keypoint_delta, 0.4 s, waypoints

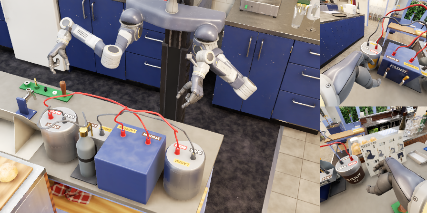R -457 1188 1571, 35 72 -60, -87 0 -50, 34, tips 15 13 124, 15 80 125, 7 43 74, -10 40 66, -21 39 59. L 138 1183 1350, -66 71 -23, -34 0 94, 34, tips 15 -13 124, 15 -80 125, 6 -44 74, -10 -40 66, -22 -39 60. Base. Camera 1488, 2 67 74, 100 -3 0

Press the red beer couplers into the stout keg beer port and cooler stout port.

done
